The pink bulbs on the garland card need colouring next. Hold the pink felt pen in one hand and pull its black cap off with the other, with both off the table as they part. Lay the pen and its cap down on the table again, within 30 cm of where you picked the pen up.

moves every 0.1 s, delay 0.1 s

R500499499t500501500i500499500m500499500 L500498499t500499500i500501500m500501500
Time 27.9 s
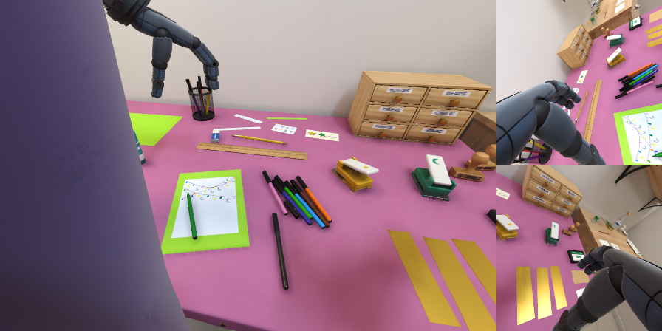C537 R567536275500600500584500555083t517489604i526592607m507592607e580498192 L470528345500600499416499445082t517511604i526408607m507408607e391518305

R498499498500498500500t500511501i500488500m500488500 L501498498t500489501i500512500m500512500
R496499498501495500500 L503499498500501500500
R494498498502490500500t500515501i500488500m500488500 L507499498500502500500t500485501i500512500m500512500
R490499498502484500500t500513500i500489500m500489500 L512498498500503500500t500487500i500511500m500511500
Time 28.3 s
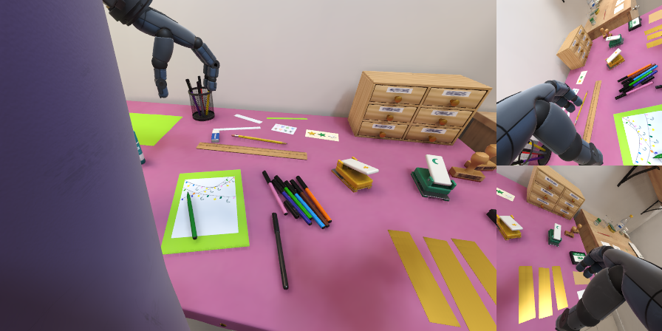C537 R566536275500600501581500559068t517499605i526582607m507582607e581498191 L471528345500600499416499446067t517501605i526418607m507418607e391517306

R486499497503478500500t500513500i500488500m500488500 L516498497500503501500t500487500i500512500m500512500
R483499496503474500500t500513500i500488500m500488500 L519498497500504501500t500487500i500512500m500512500
R482499496504472500500t500512500i500488500m500488500 L520499497500505500500t500488500i500512500m500512500
R482499497504472500500t500501500i500499500m500499500 L520499498500505500500t500490500i500512500m500512500
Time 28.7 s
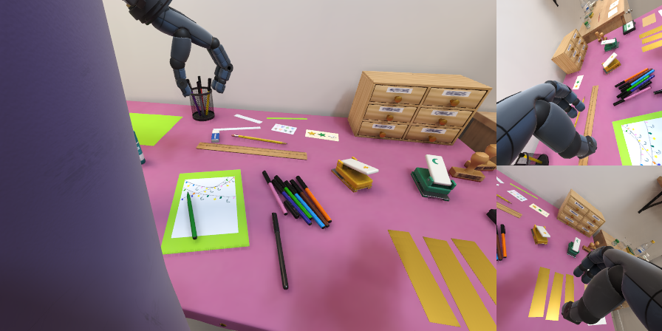C537 R560536275499600505556496583040t517513606i526568607m507568607e583498185 L479528344499600499413498451039t517487606i526432607m507432607e394515312

R482499497504472500500t501509498i500493498m500496499 L520498498501505501500t500491500i500511500m500511500
R482499497504472500500t500502500i500495500m500495500 L521498497500505500500t500498500i500506500m500506500
R483499497504472500500i500495500m500495500 L521503497500504500500t500498500i500504500m500504500
R483500497504471500500t500502500i500497500m500499500 L521510497500504500500t500498499i500503499m500502499
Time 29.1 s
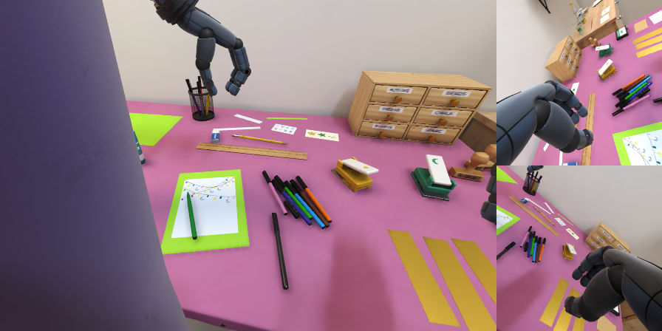C537 R552536274497599510516490598026t517520605i526562606m507562606e585496179 L488528343498600498409497458020t517478606i526443607m507443607e399510321

R482502497504471501500t501518495i500488496m500494498 L521519497500505501500t501487496i500510496m500506498
R482503497504472501500t500499500i500499500m500499500e501496500 L520528498500505501500t500496499i500504499m500502499
R487503498503478500500t501509498i500492498m500496499 L515526498500504500500t501489497i500508497m500504499
R492501498502487500500t499492502i500504501m500504501 L508516498t499505502i500496501m500496501
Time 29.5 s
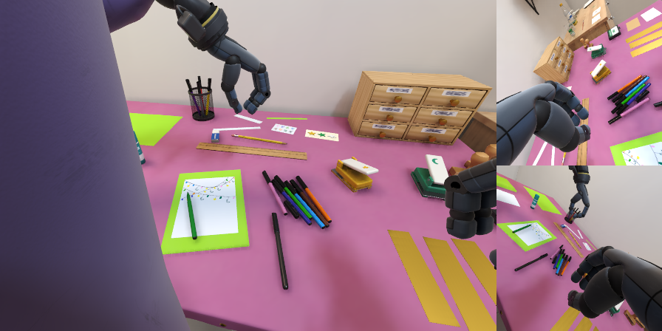C537 R545537274491599513474485595015t517527604i526557605m507557605e586494177 L497538343496600498407496464007t517471604i526448605m507448605e404508326

R495500498501493500500i500503501m500503501 L504509498
R495500498501494500500e502487505 L504507498501501500500
R496500498501494500500e504474508 L504507498t500503501
R493500500501494500500e504462513 L503507499500501500500i500499501m500499501
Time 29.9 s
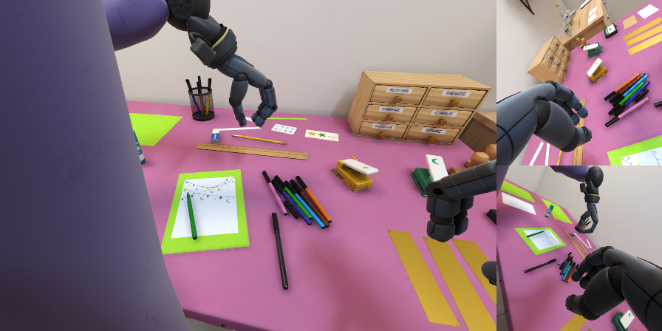C537 R542538273490598514462483591023t517522605i526560606m507560606e587491178 L500543342496600499406496466014t516475605i526445606m507445606e406510326

R489500500501493501500e500447523 L503507499
R496500499500495500500e494433528 L503507498500501500500
R498501501501498500500e482426538 L503507498
R496501501502497500500e465426547 L503507499500501500500e503503500
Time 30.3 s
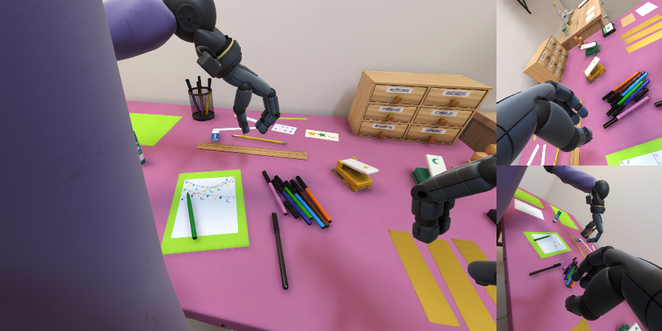C537 R540539274489598514455482587023t516521605i526560607m507560607e587468187 L502547342496600499406496467016t517476606i526444607m507444607e408512326

R500499497501494499500e454434547 L505509499e506507499
R498500494501486499500 L510521498500503500500
R490503494502479500500e477489524 L515530498500504500500
R489504496502480500500e491505514 L514527498500503500500
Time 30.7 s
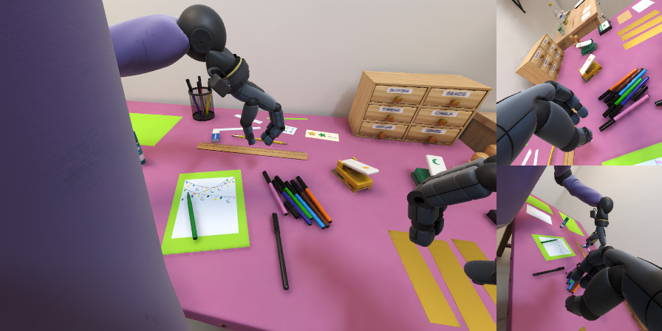C537 R538540273488598515441481578024t516521605i526560607m507560607e571442205 L505555342496600498405496471016t517476606i526444607m507444607e411515325

R492503497501486500500e495505509 L511518497500502500500
R494500498501492500500e499506505 L505509498
R496500498e501505502 L501503499501501500500
R498499498501499500500e501502500
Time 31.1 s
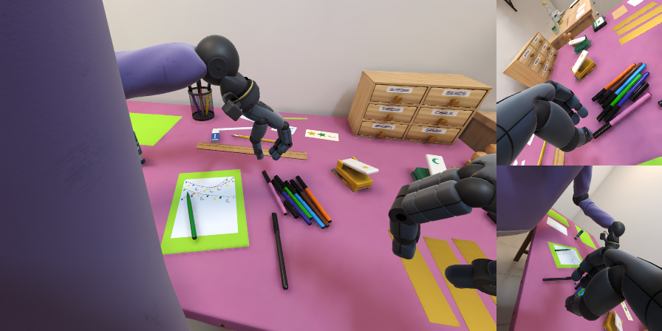C537 R535541273485598514428479566024t516521605i526560607m507560607e569444209 L509562342496600498404496473016t517476606i526444607m507444607e415520323

Re501502500
R500499499
hold
hold
hold
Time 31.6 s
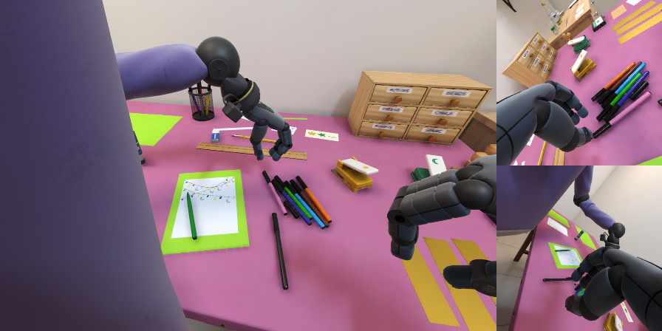C537 R535541273485598514427479565024t516521605i526560607m507560607e569445209 L509563342496600499404496474016t517476606i526444607m507444607e416521323

R499498498 L499497498
hold
L499497498
R500498498
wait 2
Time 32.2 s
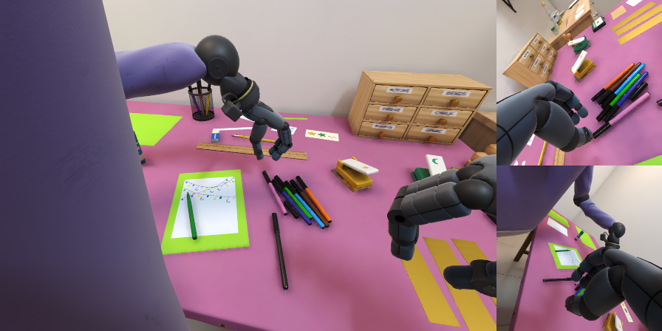C537 R535541272485598514427479565024t516521605i526560607m507560607e569444209 L509562341496600499404496474016t517476606i526444607m507444607e415520323

L499501500
L499504502
L499511503
L499518504
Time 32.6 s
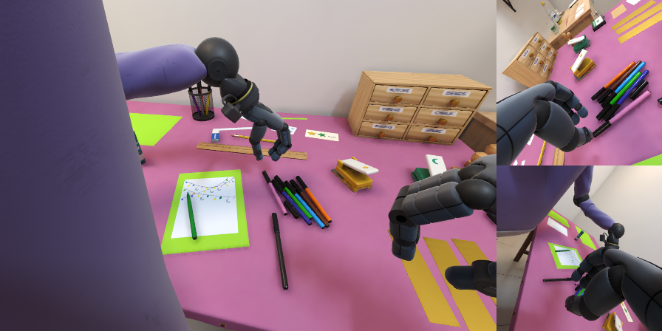C537 R535541272485598514427479565024t516521605i526560607m507560607e569444208 L509563342496600499404495474016t517476606i526444607m507444607e415521323

L498522502
L498522501
L499517499
L500510497
